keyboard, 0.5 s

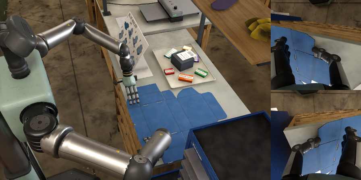R 84 1219 729, -10 94 33, -26 -34 90, 62, tips 0 5 136, 23 84 142, 0 84 142, -23 84 142. L -37 1217 1128, 10 94 -33, -28 35 90, 64, tips 0 -2 138, 23 -84 142, 0 -84 142, -23 -84 142. Base. Camera 1225, 0 72 70, 100 1 0

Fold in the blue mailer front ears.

R> d2 f1 s9 x6 thumb 0 0 -1 L> a2 f1 w9 x11 thumb 0 -6 -5
